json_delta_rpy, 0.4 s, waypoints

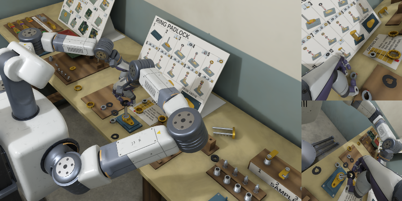R 423 1 92, 12 -6 -99, -18 98 -8, 14, tips 18 26 107, 18 66 108, 6 45 64, -10 42 58, -21 41 52. L 565 146 14, -6 -14 -99, -90 43 0, 20, tips 16 -23 106, 17 -71 108, 6 -44 74, -10 -40 67, -22 -40 59. Base. Camera -173 -817 952, 51 57 -64, 76 -65 1

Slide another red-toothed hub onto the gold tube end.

{"right": {"position": {"x": 0.3, "y": -1.3, "z": -6.4}, "rotation": {"roll": -0.5, "pitch": 0.5, "yaw": -0.3}, "grip": 0.00, "thumb": {"thumb_x": -0.3, "thumb_y": 3.4, "thumb_z": -1.7}, "index": {"index_x": 0.1, "index_y": -4.5, "index_z": -1.9}, "middle": {"middle_x": 0.0, "middle_y": 0.1, "middle_z": 0.0}, "ring": {"ring_x": -0.2, "ring_y": 0.2, "ring_z": -0.3}, "little": {"little_x": 0.5, "little_y": 0.0, "little_z": 0.0}}, "left": {"position": {"x": 0.0, "y": -0.1, "z": -9.6}, "grip": 0.21, "thumb": {"thumb_x": 0.1, "thumb_y": 0.0, "thumb_z": 0.0}, "index": {"index_x": 0.0, "index_y": 0.2, "index_z": 0.5}, "middle": {"middle_x": 0.0, "middle_y": 0.7, "middle_z": -0.1}, "ring": {"ring_x": 0.0, "ring_y": 0.0, "ring_z": 0.2}, "little": {"little_x": 0.2, "little_y": -0.1, "little_z": 0.0}}, "base": {"forward": 0.0, "left": -0.2, "turn_left": 0.0}}
